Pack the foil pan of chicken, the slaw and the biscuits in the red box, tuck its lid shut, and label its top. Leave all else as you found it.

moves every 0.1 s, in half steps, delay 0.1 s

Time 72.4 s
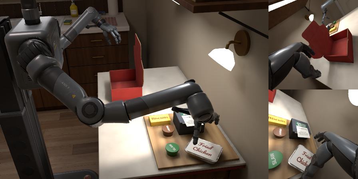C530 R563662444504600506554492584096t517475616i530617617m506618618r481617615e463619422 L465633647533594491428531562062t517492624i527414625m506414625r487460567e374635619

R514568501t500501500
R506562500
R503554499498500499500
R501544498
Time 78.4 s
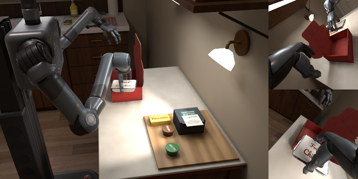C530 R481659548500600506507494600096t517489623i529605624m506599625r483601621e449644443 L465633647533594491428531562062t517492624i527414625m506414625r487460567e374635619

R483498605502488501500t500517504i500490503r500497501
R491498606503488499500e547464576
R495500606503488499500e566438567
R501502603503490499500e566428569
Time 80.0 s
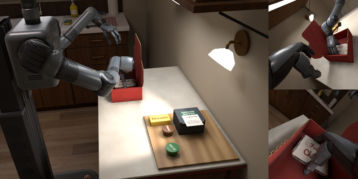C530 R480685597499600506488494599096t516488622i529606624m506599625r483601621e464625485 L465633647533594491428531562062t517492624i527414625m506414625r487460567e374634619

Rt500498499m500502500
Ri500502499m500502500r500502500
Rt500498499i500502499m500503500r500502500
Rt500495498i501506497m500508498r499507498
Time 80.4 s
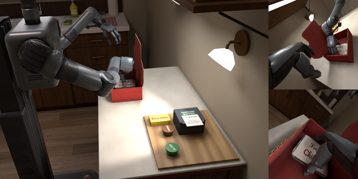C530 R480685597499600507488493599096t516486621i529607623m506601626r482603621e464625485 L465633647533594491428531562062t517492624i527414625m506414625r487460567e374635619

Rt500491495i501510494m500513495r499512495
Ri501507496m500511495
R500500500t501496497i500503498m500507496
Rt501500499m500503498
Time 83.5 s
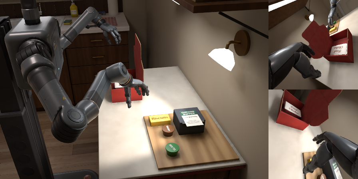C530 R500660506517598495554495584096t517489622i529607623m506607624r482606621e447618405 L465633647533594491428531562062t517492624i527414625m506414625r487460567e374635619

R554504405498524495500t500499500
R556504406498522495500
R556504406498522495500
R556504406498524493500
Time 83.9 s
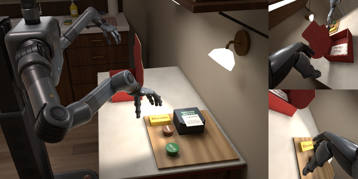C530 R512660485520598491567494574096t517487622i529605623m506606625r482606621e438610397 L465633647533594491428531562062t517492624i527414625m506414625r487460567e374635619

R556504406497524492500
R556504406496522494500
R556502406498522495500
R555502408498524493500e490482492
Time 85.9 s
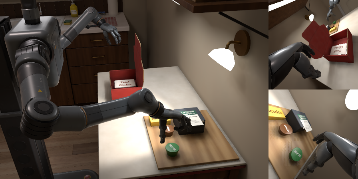C530 R536662444523595480588489546096t517487622i529606623m506607624r487540575e432602391 L465633647533594491428531562062t517492624i527414625m506414625r487460567e374634619

Rr500500495
R498514506t500505501i499490501m500493500r500501496
R495542513500498500500t500511502m500488501
R495560517t500511501i499491501m500489500r500500499
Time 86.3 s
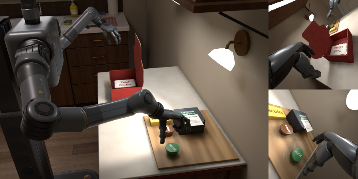C530 R536664445523595480588489546096t517489622i528600624m506604624r487540567e432603391 L465633647533594491428531562062t517492624i527414625m506414625r487460567e374634619

R497562514t500505501m500495500
R497558507m500498500
R497552501m500499500
R498544499t500500499
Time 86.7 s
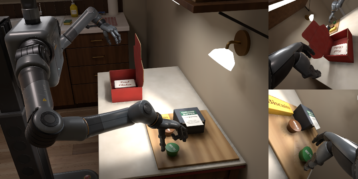C530 R535677447523595480588489547082t517497624i528595625m506596625r487540567e431613395 L465633647533594491428531562062t517492624i527414625m506414625r487460567e374634619

R500534500t500499500i500499500
R500522500t500504501i500497500m500497500r500500499
R500510500t500501500i500500501m500499500r500500499
Ri500499500m500499500
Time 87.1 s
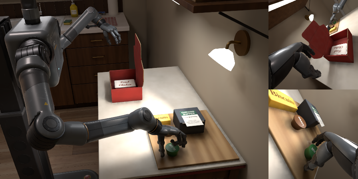C530 R535684447523595480588489547079t517498624i528593625m506594624r487540567e431618397 L465633647533594491428531562062t517492624i527414625m506414625r487460567e374634619

Rt500504500i500498500m500498500r500500499
Rt500502499i500496499m500495500r500500501
Rt500507500i499491500m500489500r500500501
Rt500509499i499490500m500490500
Rt500511500i499494500m500495500
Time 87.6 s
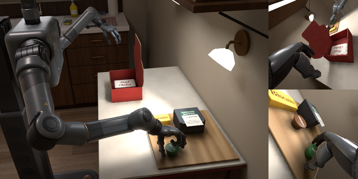C530 R535684447523595480588489547071t517502624i527589625m506588624r487540567e431618397 L465633647533594491428531562062t517492624i527414625m506414625r487460567e374634619

Rt500501500i500500499
Rt500503500i500497500m500496500r500500499
Ri500498500m500498500r500500499
Rt500502500i500499501m500499500
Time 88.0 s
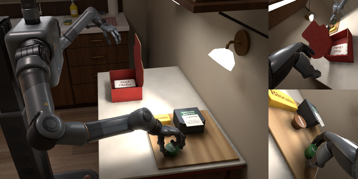C530 R535684447523595480588489547058t517508624i527583624m506583624r487540567e431618397 L465633647533594491428531562062t517492624i527414625m506414625r487460567e374634619

Rt500506500i500497500m500497500r500500499
Rt500501500i500499500m500499500r500500501
Rt500505500i500497500m500497500r500500499
Rt500508499i500496500m500496499r500500497
Rt500510499i500495500m500495499
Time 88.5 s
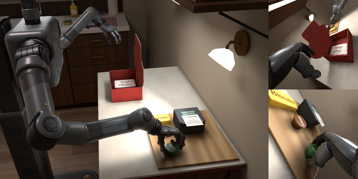C530 R535684447523595480588489547050t517513624i526579625m506580625r487540566e431618397 L465633647533594491428531562062t517492624i527414625m506414625r487460567e374634619

Rr500500497
R500496500t500510499i500494499m500493499r500500497
R500488500
R500478500m500493499r500500497
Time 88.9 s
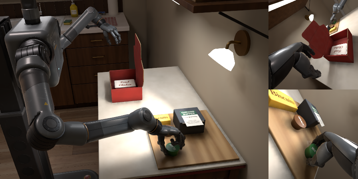C530 R535684447523595480588489547048t517514624i526578625m506579624r487540561e431618397 L465633647533594491428531562062t517492624i527414625m506414625r487460567e374634619

R500466500t501511499r500500497
R499452502
R500438500
R500426500r500501499
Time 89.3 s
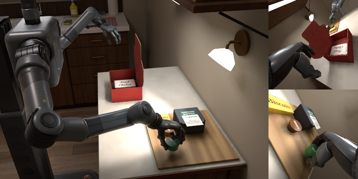C530 R535675447523595480588488547048t517514624i526577624m506578624r487540558e431614395 L465633647533594491428531562062t517492624i527414625m506414625r487460567e374634619

R500416500
R500434500e506448485
R500468500t500511499r500501499
hold
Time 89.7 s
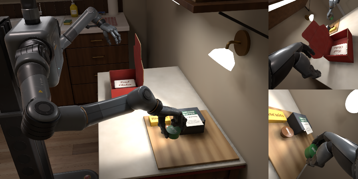C530 R535660447523595480587488547048t517514624i526577624m506578624r487541558e432603391 L465633647533594491428531562062t517492624i527414625m506414625r487460567e374635619

hold
hold
hold
R479500543
R460500585500502500500
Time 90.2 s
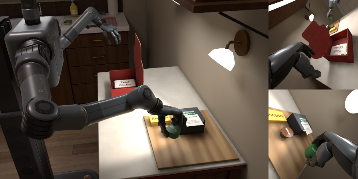C530 R535660447523595480587489547048t517514624i526577624m506578624r487542557e432602391 L465633647533594491428531562062t517492624i527414625m506414625r487460567e374635619

R454498602500504500500
R451498603500504500500
R452498601500504500500
R453498600500504500500
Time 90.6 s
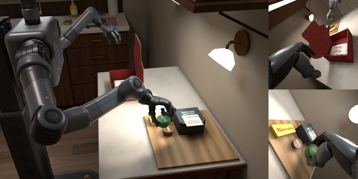C530 R526660467523595479589489545048t517514624i526577624m506578624r487542557e435613396 L465633647533594491428531562062t517492624i527414625m506414625r487460567e374635619

R454498600500504500500e536552551
R453500600e538548558
R453500600500502500500e537550566
R453498600500504500500e537548575
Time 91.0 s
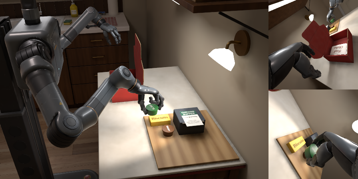C530 R515660489522595479590488542048t517514624i526577624m506578624r487542557e443625408 L465633647533594491428531562062t517492624i527414625m506414625r487460567e374634619

R453498600e537542581
R454498600500502500500e535538587
R454498600500504500500e531534591
R454500600e527528596
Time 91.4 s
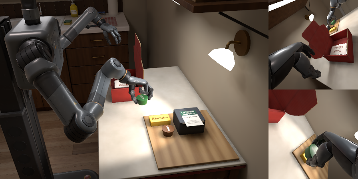C530 R505659511522595478591488540048t517514624i526577624m506578624r487542557e451635425 L465633647533594491428531562062t517492624i527414625m506414625r487460567e374635619

R454500600502504501500e522522599
R457498599e516516601
R459498600500502500500e511508603
R460500602500504500500e506502605
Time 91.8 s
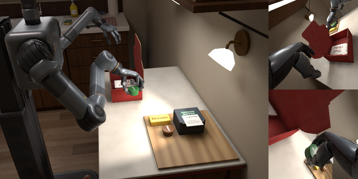C530 R495659533521595478592488537048t517514624i526577624m506578624r487542557e456640447 L465633647533594491428531562062t517492624i527414625m506414625r487460567e374635619

R464502604
R470504604500504500500
R475508604e493482600
R479518597503502499500e507464586
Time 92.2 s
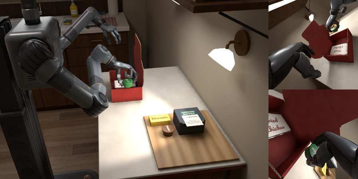C530 R487660556520595476593489534048t517514624i526577624m506578624r487542557e456639471 L465633647533594491428531562062t517492624i527414625m506414625r487460567e374635619

R489540571503502499500t502511499r500501500e516460558
R501560541e520466531
R509570516e522474511
R512572502e521478502
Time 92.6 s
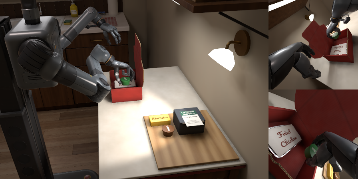C530 R484668573520595476594488533048t518514624i526577624m506578624r486543557e458632485 L465634647533594491428531562062t517492624i527414625m506414625r487460567e374634619

R511564498e517482500
R507552498502500501500e512486502
R503538499e507490503
R501524498t500509499i500497500m500496499e505494504
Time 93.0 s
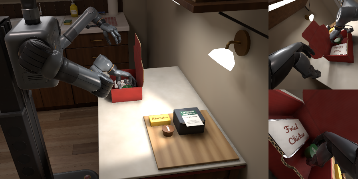C530 R486682574520595476594488533048t518513624i526577624m506578624r486543557e462627486 L465633647533594491428531562062t517492624i527414625m506414625r487460567e374635619

R501512498t500503500i500499500m500499500e503496503
Rt500499500i500501500m500501500
Rt500498500i500501500m500501500
Rt500498500i500502500m500502500
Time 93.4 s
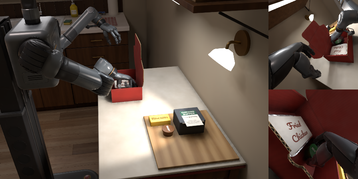C530 R486686573520595477594488533049t518513624i526578625m506579625r486543557e462626487 L465633647533594491428531562062t517492624i527414625m506414625r487460567e374634619

Rt500498500i500502500m500502500
Rt500495500i501506500m500506500r500499501
Rt499491500i501510500m500510500r500499505
Rt499493500i501509500r500497507
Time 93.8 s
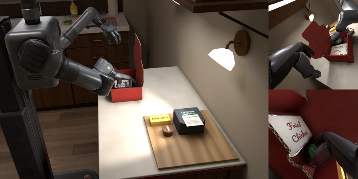C530 R486686573520595477594488533055t518510624i527581625m506582625r486543557e462626487 L465633647533594491428531562062t517492624i527414625m506414625r487460567e374634619

Rr500498507
Rr500499505
Rr500500503
hold
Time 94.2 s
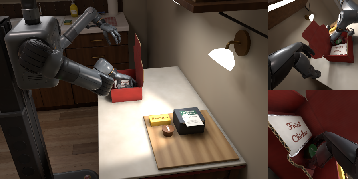C530 R486686573520595477594488533071t517503624i527590625m506590625r487540565e462626487 L465633647533594491428531562062t517492624i527414625m506414625r487460567e374634619

Rr500500501
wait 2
R500476500e514484501
R500450500500502500500e525466501
R496428499e526466499
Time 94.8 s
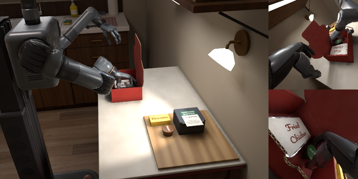C530 R486682574520595477594488533071t517503624i527590625m506590625r487540566e464625487 L465633647533594491428531562062t517492624i527414625m506414625r487460567e374635619

R493414497500498500500i500501500e524472494
R496414481498492499500e529474475
R500424461497484501500m500501500
R505452442497474501500
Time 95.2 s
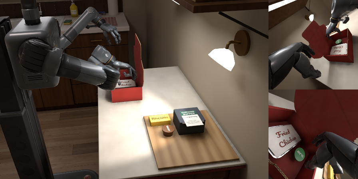C530 R485664571521595478592488536071t517503624i528590625m506590625r487540566e470618484 L465633647533594491428531562062t517492624i527414625m506414625r487460567e374635619

R511480427497468501500t500499500i500501500
R512496419497466501500m500501500
R512500419497466501500i500501500m500501500e518474387
R513500422497466503500i500501500
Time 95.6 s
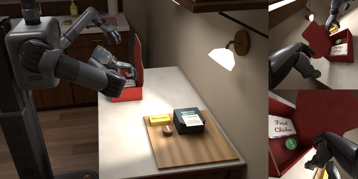C530 R488659555526595482581489558073t517502624i528591625m506591625r487540566e476615463 L465633647533594491428531562062t517492624i527414625m506414625r487460567e374635619

R516500425497466503500t500499500i500501500m500501500
R520502426497466501500
R526500428497466501500i500501500m500501500
R531500431497464501500e478446403
